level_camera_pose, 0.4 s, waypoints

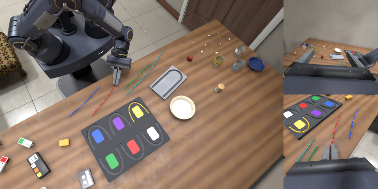R -82 759 442, -15 67 -72, -98 0 20, 4. L 101 498 845, 51 7 -86, -85 -12 -51, 110. Camera 775, 5 89 44, 100 -6 0
R480690360485567428402500520004 L525624461551507414415488449110

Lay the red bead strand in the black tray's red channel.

R479653360494581442401500511000 L525624461551507414415489449110
